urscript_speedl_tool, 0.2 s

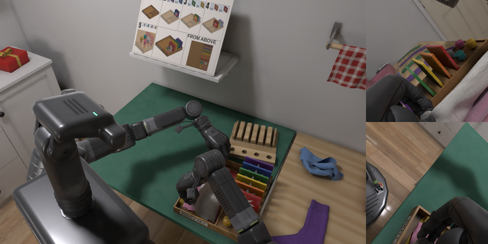R 7 875 558, 22 97 -12, -85 25 45, 0, tips 14 44 122, 22 55 125, 4 55 125, -12 51 122, -28 52 109. L 117 879 747, 23 94 -25, -63 34 70, 0, tips 16 -45 123, 22 -57 126, 4 -56 124, -13 -51 122, -28 -53 109. Base. Camera 956, -2 67 74, 100 3 0

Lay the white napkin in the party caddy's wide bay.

speedl(in_tool([0.000, 0.034, 0.021, 0.03, 0.00, 0.00]), a=5) # right
rq_move(255) # right
set_thumb([0.000, 0.000, 0.000]) # right
set_index([0.000, 0.000, 0.000]) # right
set_middle([0.000, 0.000, 0.000]) # right
set_ring([0.000, 0.000, 0.000]) # right
set_little([0.000, 0.000, 0.000]) # right
speedl(in_tool([0.012, 0.040, 0.010, 0.04, -0.09, -0.21]), a=5) # left
rq_move(255) # left
set_thumb([0.000, 0.000, 0.000]) # left
set_index([0.000, 0.000, 0.000]) # left
set_middle([0.000, 0.000, 0.000]) # left
set_ring([0.000, 0.000, 0.000]) # left
set_little([0.000, 0.000, 0.000]) # left
set_base([0.000, 0.000, 0.00])
